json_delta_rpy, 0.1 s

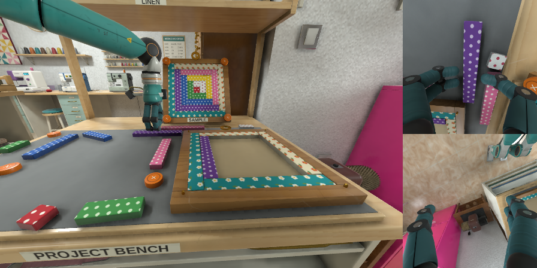R 294 -419 335, 0 0 -100, 0 100 0, 126, tips 0 -75 146, 12 74 147, -12 74 147. L 562 310 36, -5 -1 -100, 94 35 -5, 35, tips 0 27 130, 12 -25 131, -12 -25 131. Base. Head 18 22. Camera 188 28 196, 88 28 -37, 30 -95 0

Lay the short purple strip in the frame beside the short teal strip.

{"left": {"position": {"x": -0.1, "y": 0.1, "z": -5.1}}}
